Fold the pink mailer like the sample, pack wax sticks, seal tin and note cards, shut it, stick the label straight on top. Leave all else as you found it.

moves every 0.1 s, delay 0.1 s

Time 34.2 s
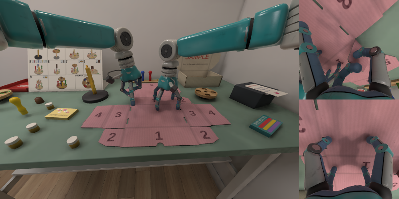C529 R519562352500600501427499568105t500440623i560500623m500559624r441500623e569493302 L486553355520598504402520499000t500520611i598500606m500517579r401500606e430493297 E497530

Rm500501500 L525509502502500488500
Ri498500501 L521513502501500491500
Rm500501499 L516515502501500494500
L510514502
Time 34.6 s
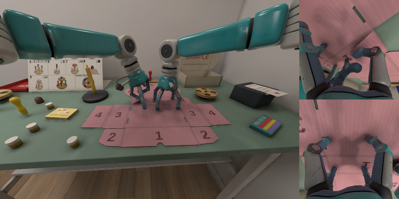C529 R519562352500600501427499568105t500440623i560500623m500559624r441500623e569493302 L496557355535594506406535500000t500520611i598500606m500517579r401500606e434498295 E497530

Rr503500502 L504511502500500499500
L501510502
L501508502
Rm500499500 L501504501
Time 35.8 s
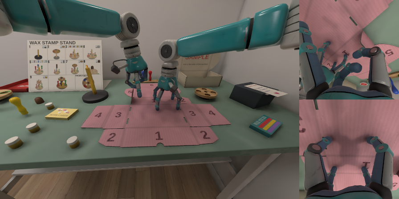C529 R519562352500600501427499568105t500440623i560500623m500559623r441500623e569493302 L491544355519598503402519498000t500520611i598500606m500517579r401500606e434488298 E497530

L488475493497501514500
L493486496498500508500
hold
hold
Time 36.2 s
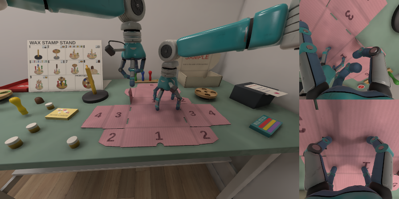C529 R519562352500600501427499568105t500440623i560500623m500559623r441500623e569493302 L485534351500600500400500498000t500520611i598500606m500517579r401500606e436480299 E497530

hold
Rr501500501
L500500502
L499499498500498500500
L496498492500494500500
L492496484500489500500
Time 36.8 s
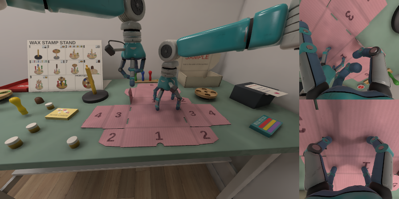C530 R519562352500600501427500568105t500440623i560500623m500559623r441500623e569493302 L485534351500600500400500498000t500520611i598500606m500517579r401500606e435480299 E497530

L488494476500485500500
Rr501500502 L486494472499483500500
L486493471499482500500e466499496
L487493470499481500500e468496495
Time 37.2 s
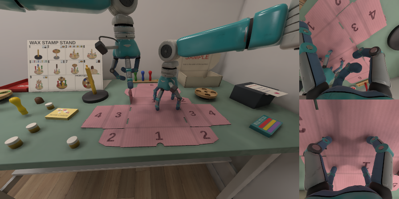C529 R519562352500600501427500568105t500440623i560500623m500559623r441500623e569493302 L480531341500600500403500477000t500520611i598500606m500517579r401500606e422481298 E497530

Ri497500501 L488494470500481500500e471499494
L492496472502482499500
L500500475505484496500
Rr500500501 L507503476507485494500
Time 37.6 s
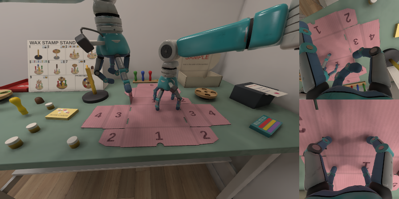C529 R519562352500600501427499568105t500440623i560500623m500559623r441500623e569493302 L475529329501600502411501454000t500520611i598500606m500517579r401500606e409481296 E497530

L511505477508486493500
L513505478510486493500
L513505478510486493500
Rt500501500i497500502 L513506477510487493500
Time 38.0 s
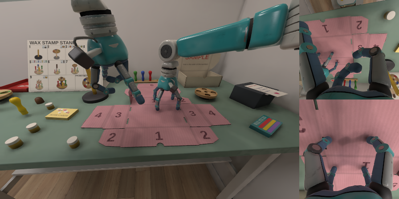C529 R519563352500600501427500568106t500440623i560500623m500559623r441500623e569493302 L479531316509598517426518435000t500520611i598500606m500517579r401500606e404485294 E497530

L513506477510487492500
L513506477510486492500
L513506478510486493500
Rr500500501 L512505481509488494500
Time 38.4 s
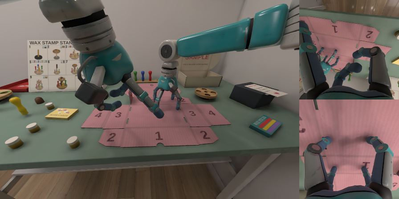C529 R519563352500600501427499568105t500440623i560500623m500559623r441500623e569493302 L484533307515593533441535427000t500520611i598500606m500517579r401500606e405490294 E497530

L509504486507491495500
L505502492504494496500
L502501498
hold
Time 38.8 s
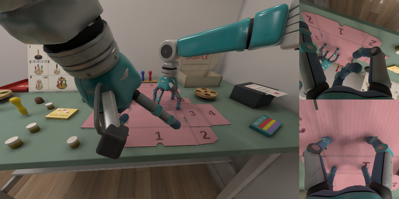C529 R519562352500600501427499568105t500440623i559500623m500559623r441500623e569493302 L489535299517587547458550424000t500520611i598500606m500517579r401500606e410496294 E497530

hold
L500500502
Lt500498501i496500503m500500503r504500503
Lt500487505i481500514m500498519r518500514
Ri498500501 Lt500473505i450500524m500486539r550500525
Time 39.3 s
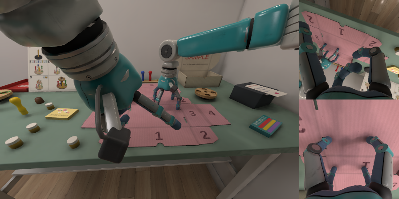C529 R519563352500600501427499568105t500440623i559500623m500559623r441500623e569493302 L489535298517587547458550424000t500519612i596500608m500518581r404500608e411496294 E497530

Lt500463499i435500521m500472543r566500522
Lt500468493i441500512m500473531r561500512
Lt500467485m500474522r538500502
Lt500469482i481500499m500484510r519500499
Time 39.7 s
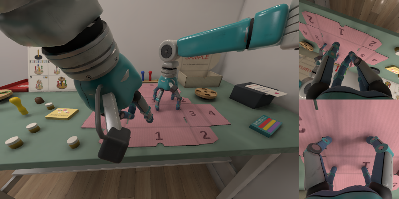C529 R519563352500600501427499568105t500440623i559500623m500559623r441500623e569493302 L489535298517587547458550424000t500503627i534500632m500496624r467500632e411496294 E497530

Lt500485491i491500498m500496501r508500499
Rr499500501 Lt500497497i490500493m500507493r508500493
Lt500508504i493500479m500505478r508500480
Lt500513505i496500466m500502466r502500465
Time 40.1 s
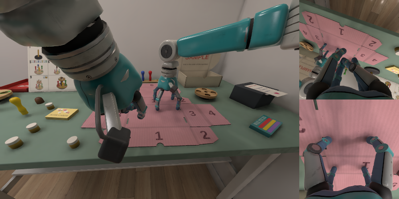C529 R519563352500600501427499568105t500440623i559500623m500559623r441500623e569493302 L489535298517587547458550424000t500486618i519500630m500481629r481500630e411496294 E497530

Lt500514506i505500467m500499465r495500469
Lt500511504i507500482m500501475
Lt500505501r496500493
Li504500498m500497497r497500498
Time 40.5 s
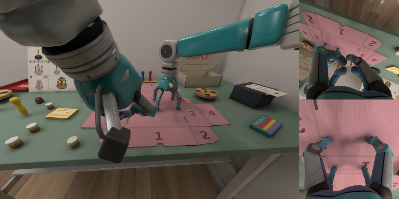C529 R519563352500600501427499568105t500440623i559500623m500559623r441500623e569493302 L489535298517587547458550424004t500499622i516500594m500482593r483500594e411496294 E497530

Lt500501501i502500497m500499499r498500497
Rt500501501 L501504501501499499500
L503511499503497498500t500499500
L506520495506495495500t500499500
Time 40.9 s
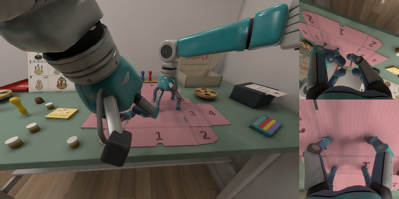C529 R519563351500600501427499568106t500440623i559500623m500559623r441500623e569493302 L489536298517586548459550424007t500501623i519500591m500480591r481500591e411496294 E497530

L510529492509494493500
L510530492510494492500
L508524494508494493500
Rt500501500 L505515497504496496500e506513495
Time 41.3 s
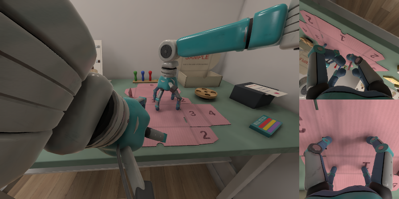C529 R519562351500600501427500568105t500440623i559500623m500559623r441500623e569493302 L493546295521578559470563428006t500500623i519500591m500480591r481500591e414508290 E497530

L502506499
hold
L500500502500500500500
hold
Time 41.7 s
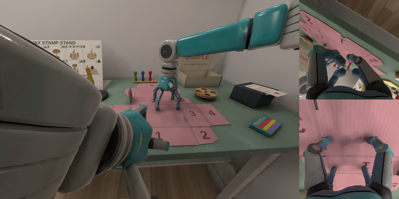C529 R519563351500600501427499568105t500440623i559500623m500559623r441500623e569493302 L494550294521575563475566430006t500500623i519500591m500480591r481500591e416511289 E497530

hold
Ri499500502 L500507502
L500515502499500500500
L499521501498500500500
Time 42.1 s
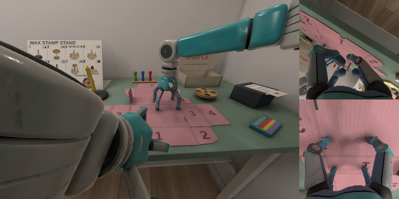C529 R519563351500600501427499568105t500440623i559500623m500559623r441500623e569493302 L494552294521575563475567430006t500500623i519500591m500480591r481500591e416512289 E497530

L499523500
L500518501
Ri499500501 L500512502
L500505502
